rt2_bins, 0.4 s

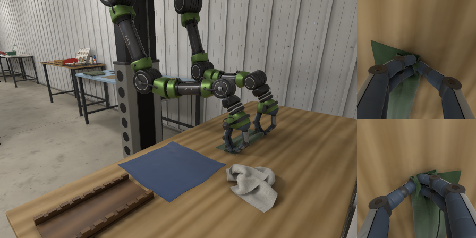R 604 -100 878, -3 0 -100, -100 0 3, 3, tips 0 -9 146, 12 11 147, -12 12 147. L 612 137 878, -3 0 -100, 100 7 -3, 0, tips 0 6 146, 12 -9 147, -12 -11 147. Base. Camera 980 -808 1279, -65 68 -34, 73 69 -1

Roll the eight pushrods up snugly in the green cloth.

0 128 128 128 128 128 128 255 128 136 124 128 122 125 128 123 125 129 128 128 128 128 128 255 128 123 126 128 130 127 128 129 127 128 128 128
